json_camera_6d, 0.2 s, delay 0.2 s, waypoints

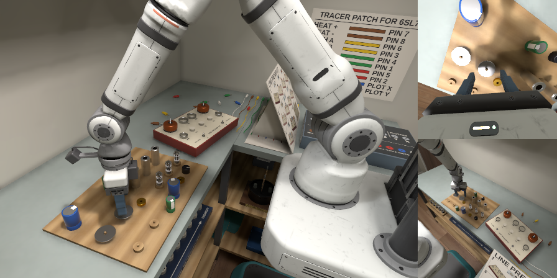R -220 157 636, -6 85 53, -23 -52 82, 58. Base. Camera 537, 6 -85 -52
{"arm": {"position": [-0.220, 0.157, 0.636], "rotation": [-0.970, 0.075, -0.230, -0.235, -0.525, 0.818], "gripper": 0.058}, "base": [0.000, 0.000, 0.000]}

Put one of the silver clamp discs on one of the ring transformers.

{"arm": {"position": [-0.219, 0.160, 0.637], "rotation": [-0.970, 0.072, -0.232, -0.235, -0.522, 0.820], "gripper": 0.058}, "base": [0.000, 0.000, -0.001]}
